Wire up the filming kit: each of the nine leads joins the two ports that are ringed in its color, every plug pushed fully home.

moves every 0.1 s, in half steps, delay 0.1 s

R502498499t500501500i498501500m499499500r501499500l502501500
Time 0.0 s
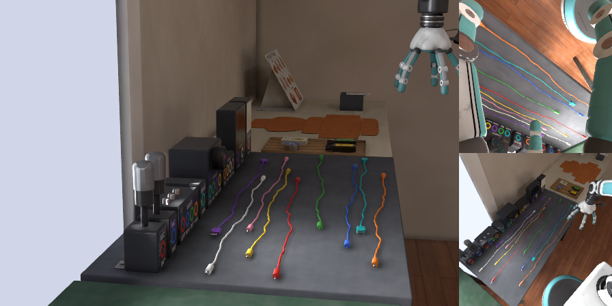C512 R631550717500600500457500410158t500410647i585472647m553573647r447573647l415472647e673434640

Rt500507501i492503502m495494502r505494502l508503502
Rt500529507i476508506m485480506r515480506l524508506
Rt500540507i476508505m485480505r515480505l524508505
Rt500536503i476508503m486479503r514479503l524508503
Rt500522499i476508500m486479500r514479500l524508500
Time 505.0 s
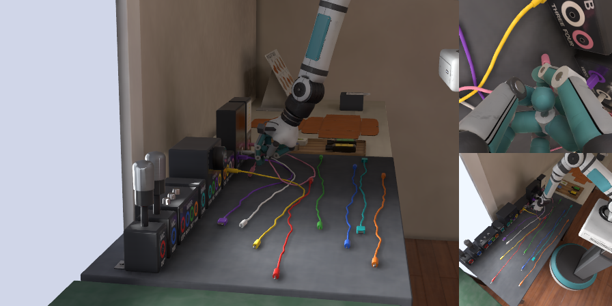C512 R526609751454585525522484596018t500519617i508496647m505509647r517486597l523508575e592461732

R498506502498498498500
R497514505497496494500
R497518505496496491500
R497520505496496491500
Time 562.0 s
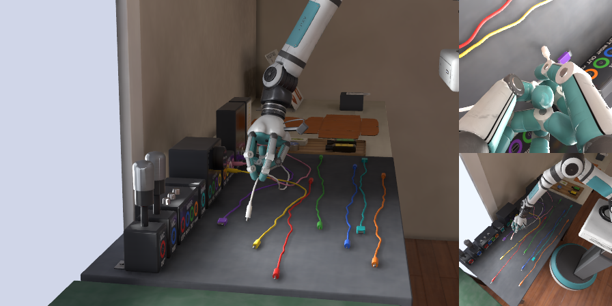C512 R521601670480587454402485514015t500514624i512495647m507512647r515489603l522508580e592463710

R508524519502496500500
R509522525t500514476
R509520527502498500500
R509520527504498499500
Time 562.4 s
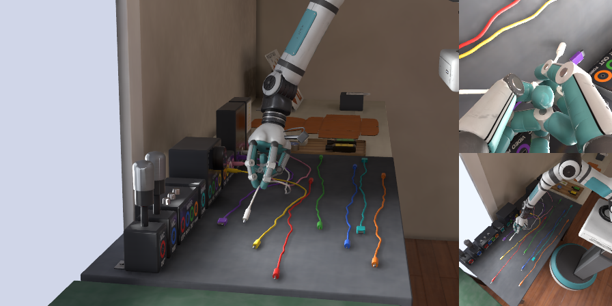C512 R522606675482587455402486512015t500514624i512495647m507512647r515489603l522508580e590466712

R509520525504498499500t500514478
R509522525
R508524523502498500500
R510524520504498499500t500514477
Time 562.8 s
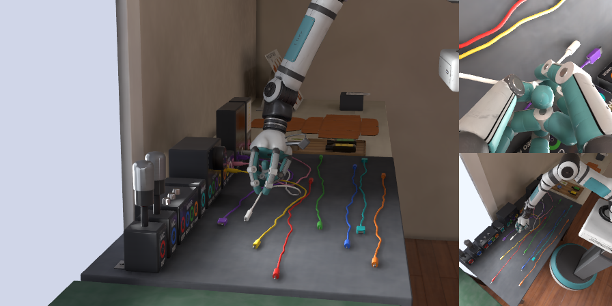C512 R523611679482588457402486511015t500514625i512495647m507512647r515489603l522508580e588468713

R509524517504498499500t500514476
R509524517502498500500t500513475
R507524517502496500500
R507524517t500513478
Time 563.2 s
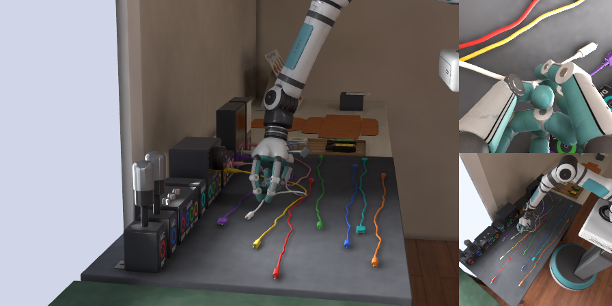C512 R525617683484590458401486508016t500514624i512495647m507512647r515489602l523508579e586473715

R506516511
Rt500513478
Rt500513477
Rt500513476
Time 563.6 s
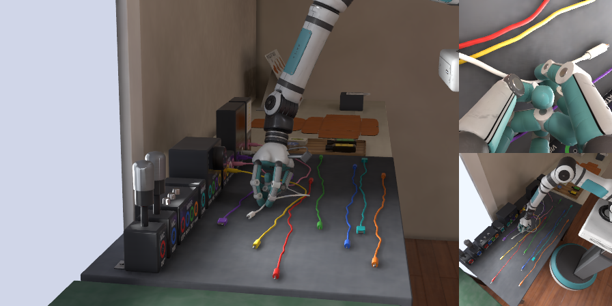C512 R525620684484590458401486508016t500514624i512495647m507512647r515489602l523508579e586475716

R502498502
Ri510498500m507508500
hold
Ri510498499m507508499
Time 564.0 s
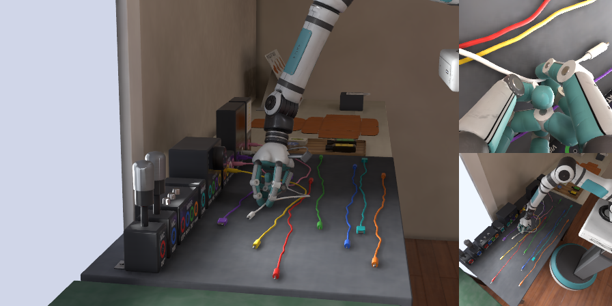C512 R526620684484590459401486508020t500514623i518494647m511516647r515488602l523508579e586475716

Ri507498500m504505500
hold
hold
hold
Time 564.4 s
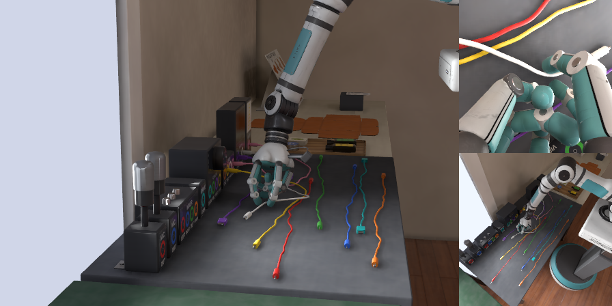C512 R526620684484590459401486508024t500514624i525492647m515521646r515489602l523508579e586475716

hold
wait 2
Rt500485516r494499510
Rt500481512r493500512
Rt500480511r493500511
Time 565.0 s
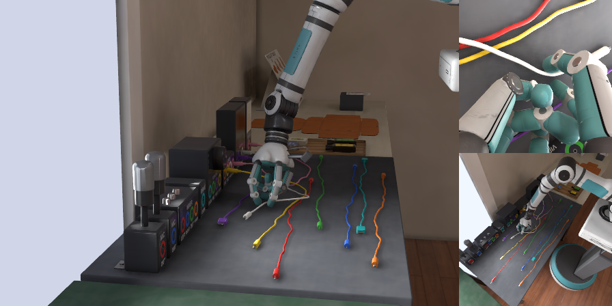C512 R526620684484590459401486508019t500509631i525492647m515521646r513488608l522508583e586475716

Rt500479508r496501509
Rt500483507r499501507
Rr499502507
Rt500494502r499502507
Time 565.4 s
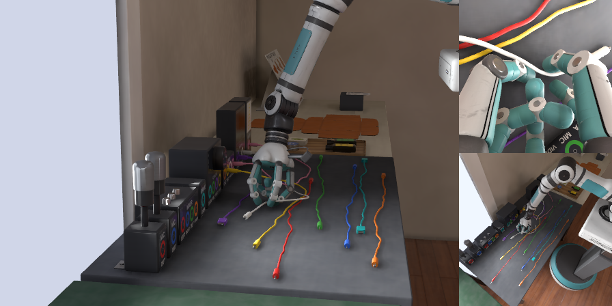C512 R526620684484590459401486508021t500483642i525492647m515521646r507489621l520507592e586475716

Rr499502507
Rt500498498r498503507
Rt500499497r499502505
Rt500499498
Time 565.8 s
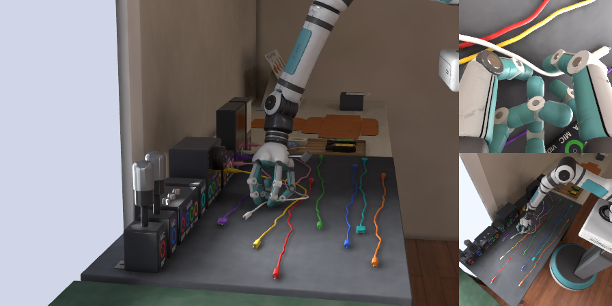C512 R526620684484590459401486508021t500480640i525492647m515521646r505493630l520507593e586475716

Rt500498503
Rt500497506
R502494502t500496506
R502480498t500495506
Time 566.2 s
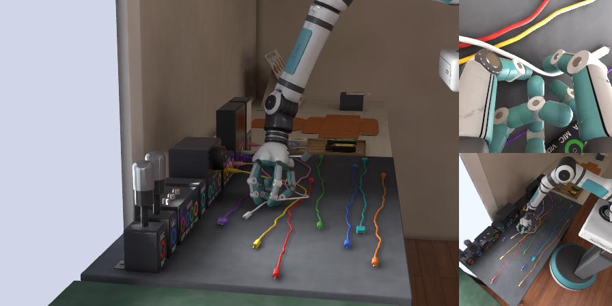C512 R525619685484590459401486508020t500480644i525492647m515521646r505493632l520507593e586474716

R499464494496500501500t500493506
R494456481485500505500t500496503
R490462467473500509500t500500499
R486470460470500512500
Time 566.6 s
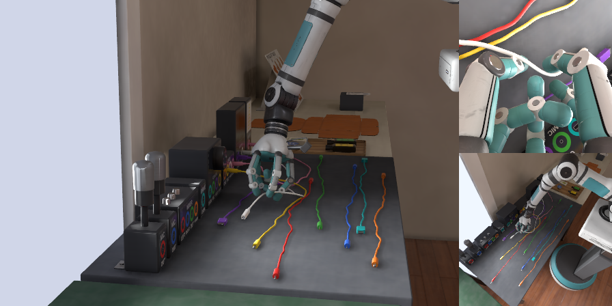C512 R524612681482586452402485509025t500473649i525492647m515521646r505493632l520507593e587470716

R487478462472500511500
R488482470477500508500t500501499
R492486479483500507500
R498492490489500504500
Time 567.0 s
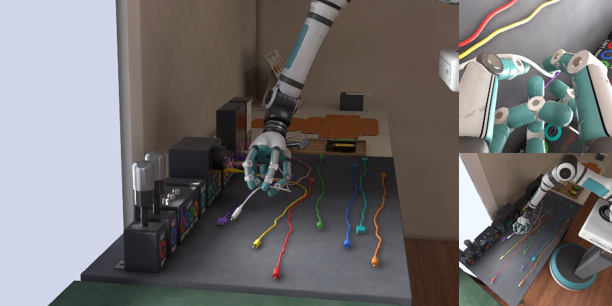C512 R521607672476573436403479512023t500476646i525492647m515521647r505493632l520507593e586473717

hold
R502498502
hold
Rt500510500r503495491
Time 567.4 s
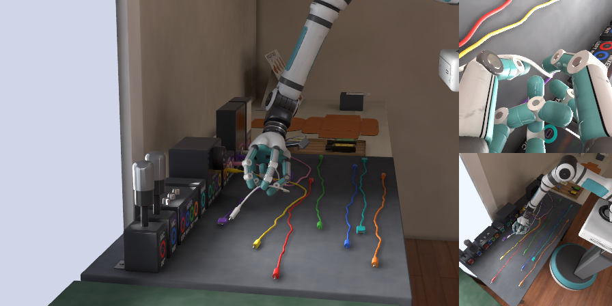C512 R521607672476572435403479513023t500476646i525492647m515521647r505493632l520507593e586473717

Rt500523493r506491486
Rt500531481r507491485
Rt500533470r505493486
Rt500528469r502494488
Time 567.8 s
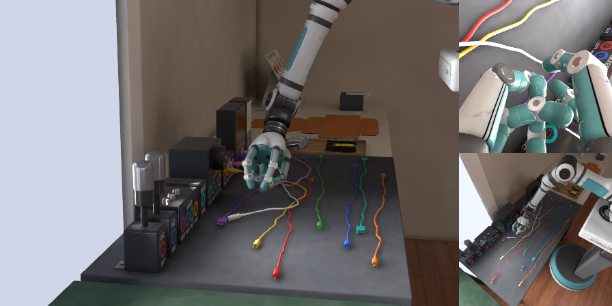C512 R521607672476572435403479513013t500499637i525492647m515521647r512488619l521507591e586473717

Rt500524472r500494489
Rt500522469r499494488
Rt500520470r499494488
Rt500519473r499493487
Rr499493487
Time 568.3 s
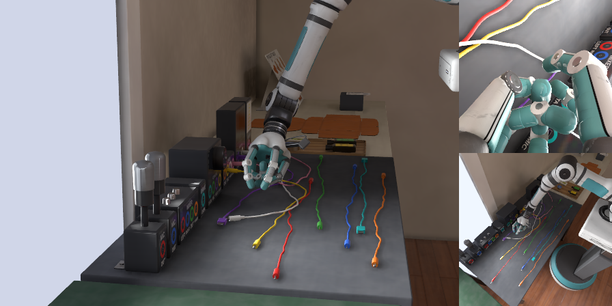C512 R521607672476572435403479513019t500510629i525492647m515521647r514490611l522508586e586473717

Rr499493486
Rt500518473r499493486
Rt500518472r499492485
R502498500t500517471r499492485
R502496498500506500500r499492485
R501494494500514500500t500517475r499493485
R502492489500522500500t500517475
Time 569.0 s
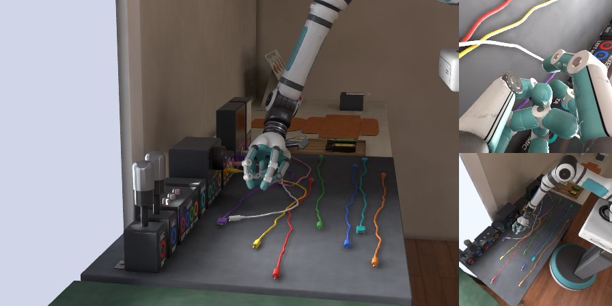C512 R520607672475572435403479514020t500511627i525492647m515521647r514490608l522508584e586473717

R501492485500528502500
R501492484500534502500
R501492482500536500500t500516473
R499492482500536500500
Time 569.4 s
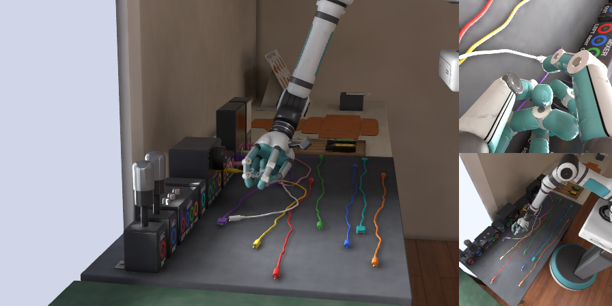C512 R520606669462572442408479534020t500512628i525492647m515521647r514491607l522508583e588469712

R497494482500536500500t500516473
R497498482500538500500t500516475
R494500481500538500500
R492500481500536500500
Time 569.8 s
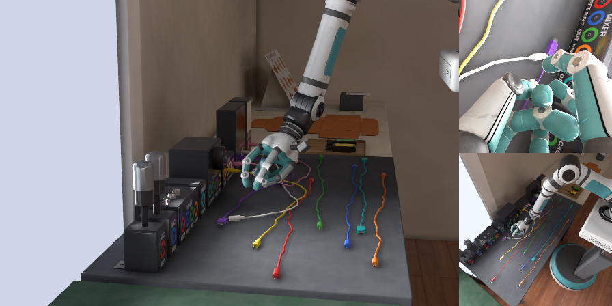C512 R518606664446572456423479560021t500512627i525492647m515521647r514490606l522508582e592467701

R492502481500536502500
R493504483500536502500t500516474
R493504483500534500500t500516473
R493502487500526500500
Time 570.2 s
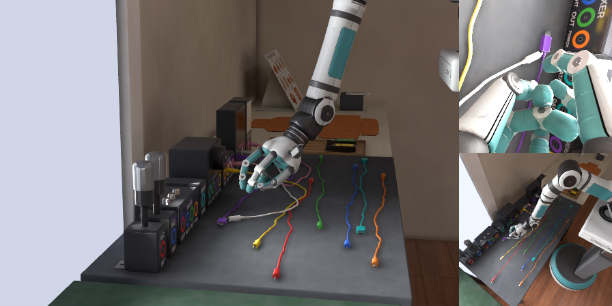C512 R516606661438572470439479576021t500512627i525492647m515521647r514491606l522508582e593468695

R497500493500518500500t500516476
R500498498500510500500
hold
Rt500516475
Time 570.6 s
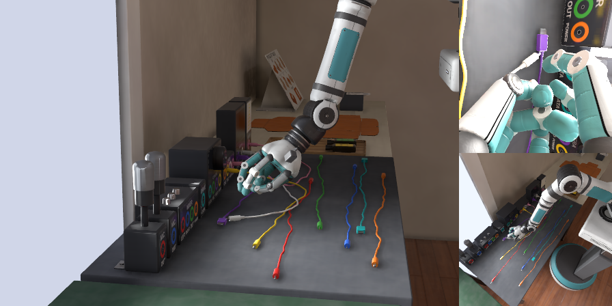C512 R515607659434572479450479584021t500512627i525492647m515521647r514491606l522508582e595469690

Rt500515474
R498500500t500515473
R491512498498500502500
R483528497499500504500t500515476
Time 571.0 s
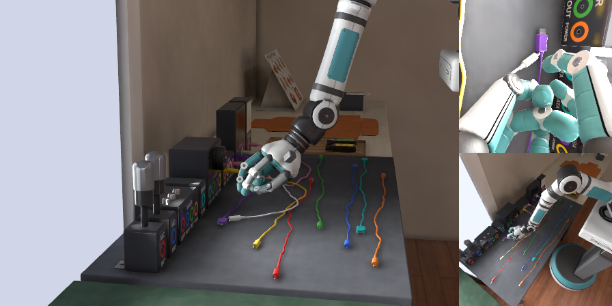C512 R514608658434572479450479584021t500512626i525492647m515521647r514490605l522508582e595469690

R477540496499502506500r498493488
R477542494497502507500
R485538495t500515475
R491532498499500504500t500515474
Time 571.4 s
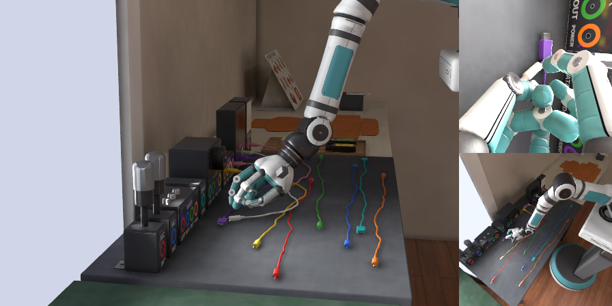C512 R509618657431569479452478585021t500513627i525492647m515521647r514490605l522508582e591481688

R498528500
R502524502
R502512502t500516476
hold
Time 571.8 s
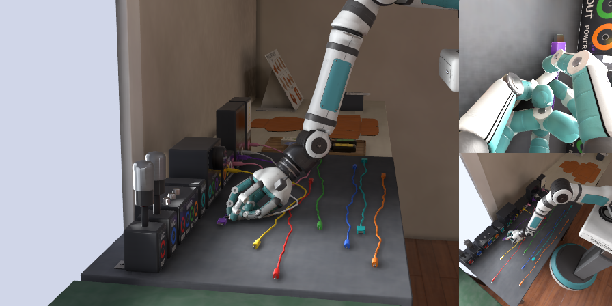C512 R508622657430568479452478585021t500513626i525492647m515521647r515490605l522508581e590486688

Rt500515476
hold
Rt500515474
R502502502499500504500
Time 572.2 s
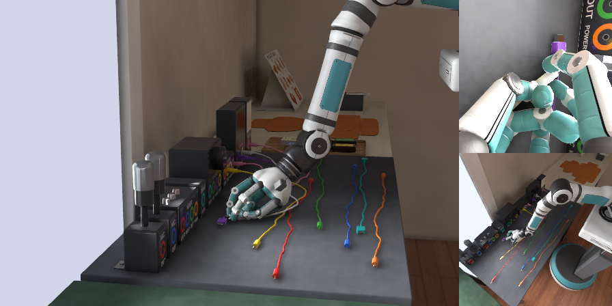C512 R508622657430568479452478585022t500513626i525492647m515521647r515490605l522508581e590486688

R502504502498500509500
R502504502497500507500t500515476
hold
hold
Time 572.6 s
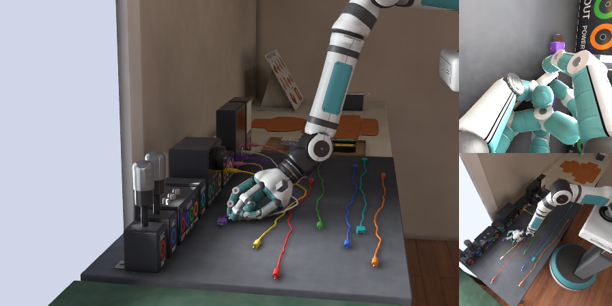C512 R508622657428565478453477585022t500513625i525492647m515521647r515490604l522508580e590487688

Rt500515475
hold
hold
hold
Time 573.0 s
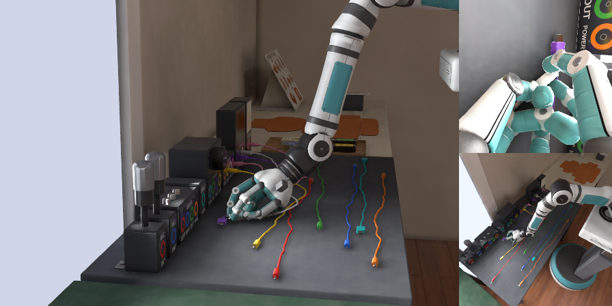C512 R508622657428566478453477585022t500513625i525492647m515521647r515490604l523508580e590487688

Rt500515477
hold
R500502502501500496500
R500502502504500489500t500514476
